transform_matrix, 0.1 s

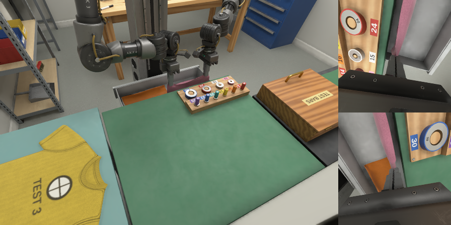R 164 -44 827, 17 -3 -98, 97 -17 17, 2. L 200 157 825, 13 -2 -99, -98 17 -13, 2. Base. Camera 714 -448 1406, -52 38 -76, 57 82 2
right matrix: 0.169 0.971 0.171 0.164 0.986 -0.167 -0.030 -0.044 -0.001 0.173 -0.985 0.827; gripper: 0.002
left matrix: -0.175 -0.976 0.133 0.200 -0.985 0.174 -0.015 0.157 -0.008 -0.134 -0.991 0.825; gripper: 0.002
base: 0.000 0.000 0.000

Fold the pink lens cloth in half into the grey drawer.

right matrix: 0.169 0.971 0.168 0.153 0.986 -0.167 -0.029 -0.042 0.000 0.170 -0.985 0.819; gripper: 0.003
left matrix: -0.176 -0.975 0.134 0.188 -0.984 0.174 -0.021 0.159 -0.003 -0.135 -0.991 0.816; gripper: 0.003
base: 0.000 0.000 0.001
